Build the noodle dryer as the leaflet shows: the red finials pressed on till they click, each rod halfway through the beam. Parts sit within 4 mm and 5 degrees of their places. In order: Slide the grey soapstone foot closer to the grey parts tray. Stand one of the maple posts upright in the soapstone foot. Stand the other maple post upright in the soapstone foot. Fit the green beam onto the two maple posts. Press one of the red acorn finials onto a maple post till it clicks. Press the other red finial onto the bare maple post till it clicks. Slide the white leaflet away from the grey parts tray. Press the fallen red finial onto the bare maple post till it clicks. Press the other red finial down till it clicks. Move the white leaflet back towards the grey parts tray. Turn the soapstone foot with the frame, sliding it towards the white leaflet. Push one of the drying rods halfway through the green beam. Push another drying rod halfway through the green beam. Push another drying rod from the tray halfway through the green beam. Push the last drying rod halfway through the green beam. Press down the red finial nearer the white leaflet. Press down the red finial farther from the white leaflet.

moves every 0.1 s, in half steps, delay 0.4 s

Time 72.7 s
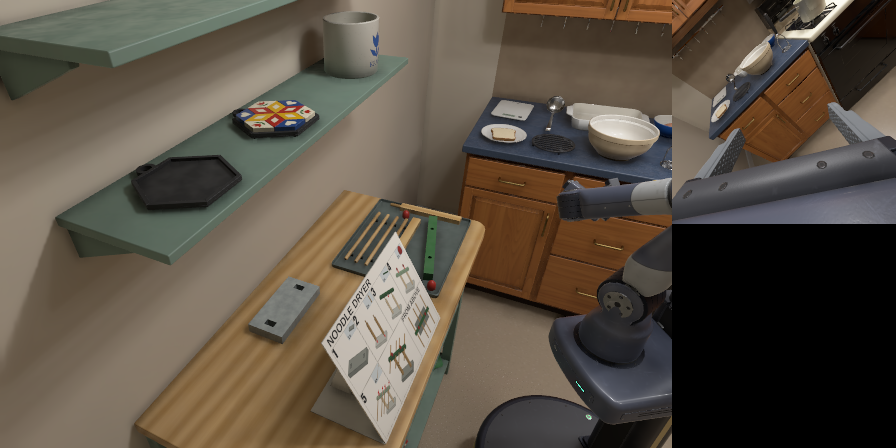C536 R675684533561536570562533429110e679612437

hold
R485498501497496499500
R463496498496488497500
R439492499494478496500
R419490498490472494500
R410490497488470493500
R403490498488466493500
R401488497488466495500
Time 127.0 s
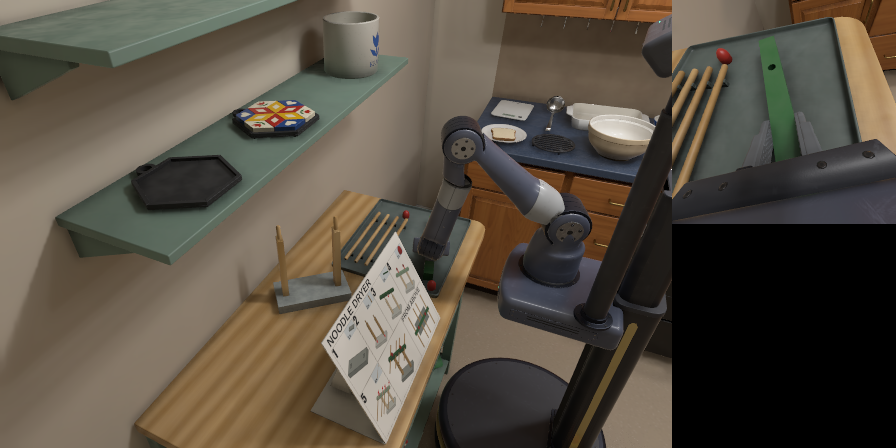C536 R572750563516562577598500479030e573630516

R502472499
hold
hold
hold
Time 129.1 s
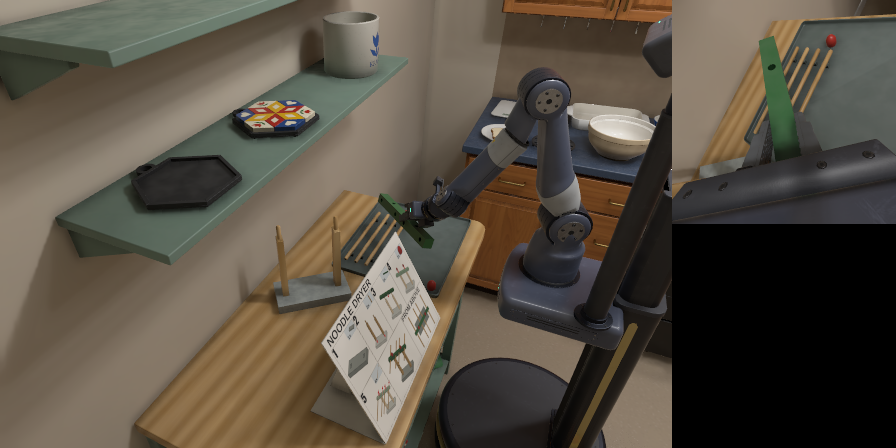C536 R544708548454565560588532534030e616598509

R419460463504464507500
R414466459506462506500
R417464457506462506500
R427464458508462505500
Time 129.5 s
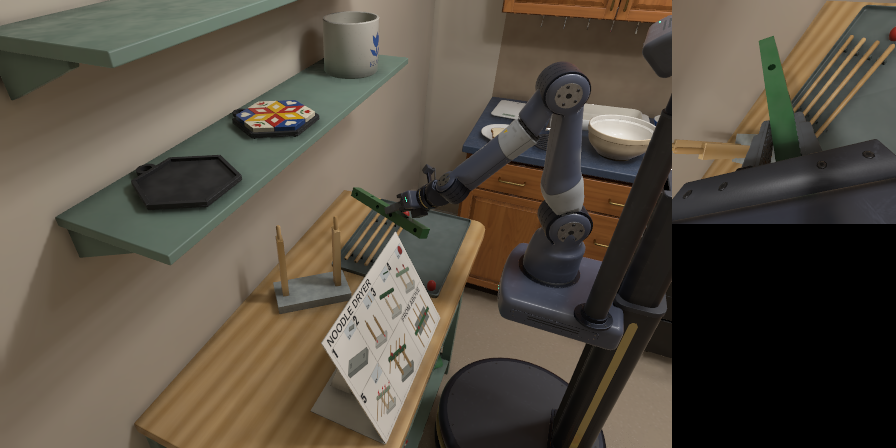C536 R532697541436561547575538554030e623596509

R430462459509462504500
R437464459509464504500
R442466458511464503500
R448466461513464502500
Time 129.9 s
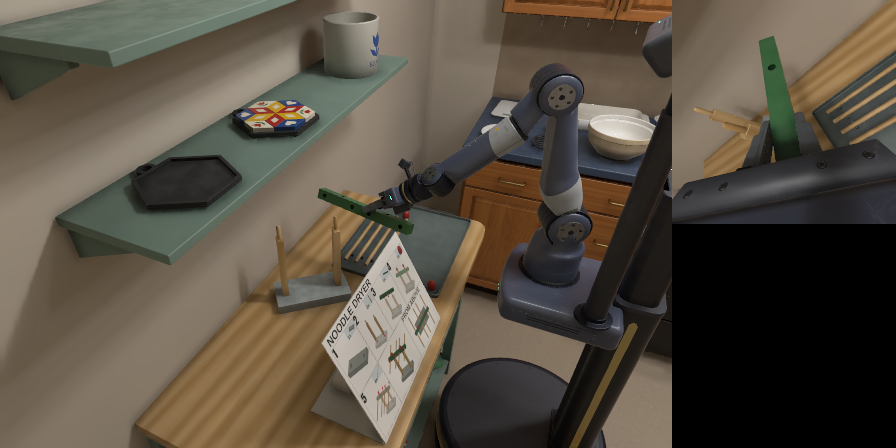C536 R514690532423557529555537575030e620597509

R451466462513464502500
R455468464513466499500
R460472466515468498500
R464474468516468499500
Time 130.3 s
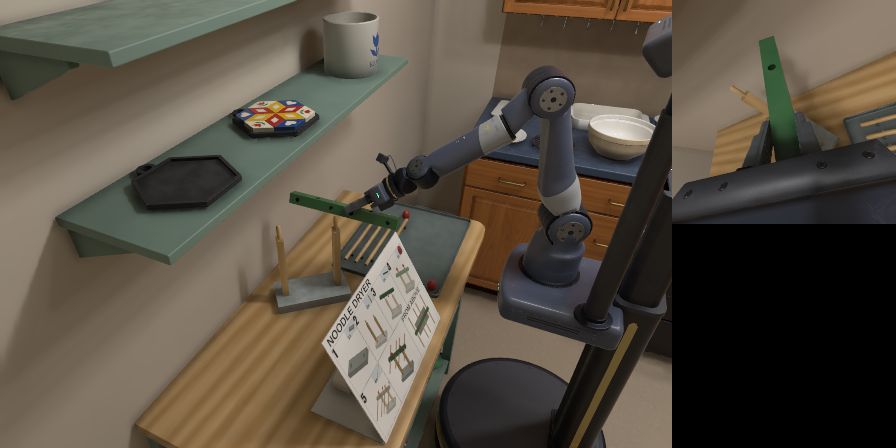C536 R499682522416554509529529591030e615599510

R468474470516468499500
R474476476517470497500
R476482480518472496500
R472492482517474497500
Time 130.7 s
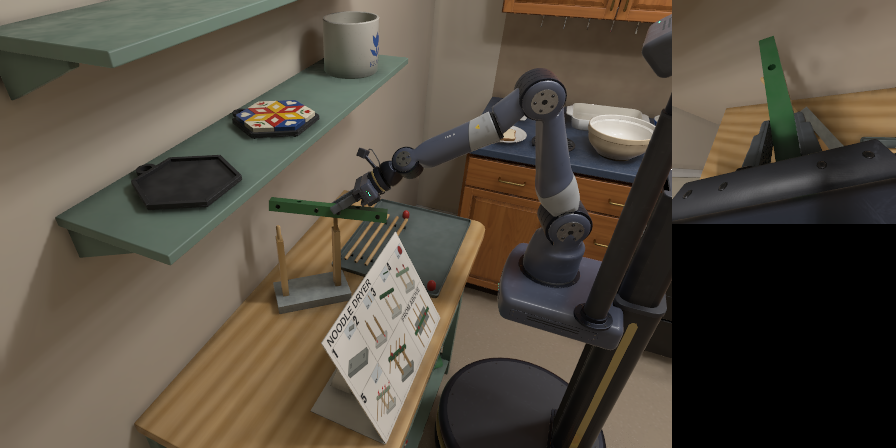C536 R490677514417555494505518598030e611601511

R472506485513478499500
R476512491509484499500
R485512498504490500500
R494506501503496501500
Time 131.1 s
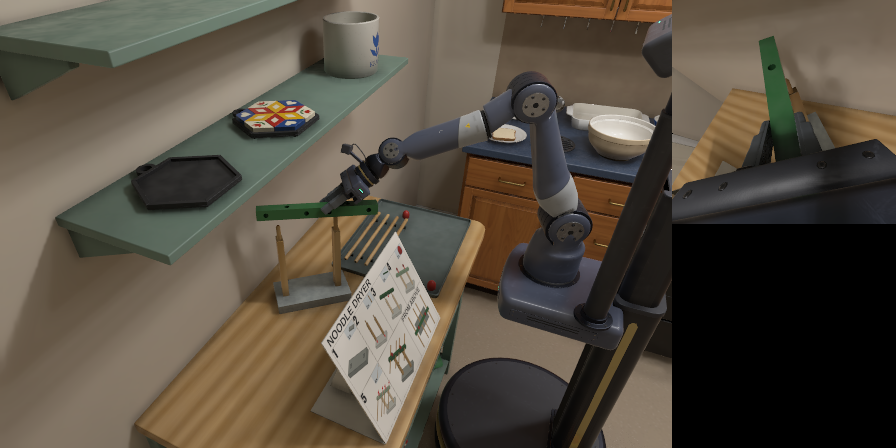C536 R484674510421559485486506599030e607602511

hold
hold
hold
hold
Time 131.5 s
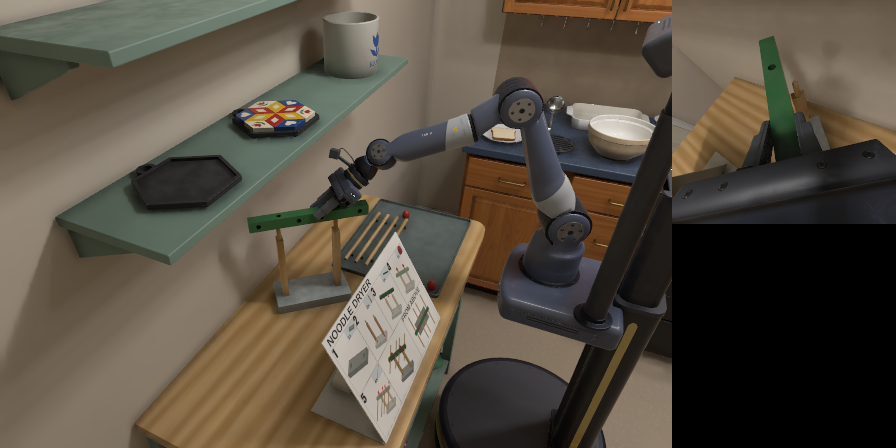C536 R479677508423561480475500597030e601606512

R497500523
R491504543
R492508537
R497512518
R501512506
